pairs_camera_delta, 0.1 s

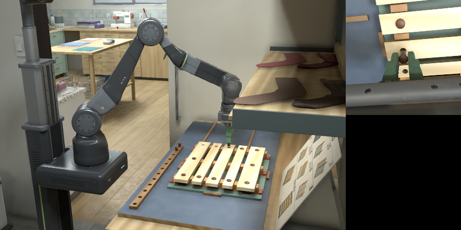R 227 97 1632, 1 95 30, -30 29 -91, 15. Base. Camera 685, -2 -95 -30

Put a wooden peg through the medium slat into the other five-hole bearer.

position x=+0 y=+3 z=+1 grip=-15 | base forward=+0 left=+0 turn_left=+0.0
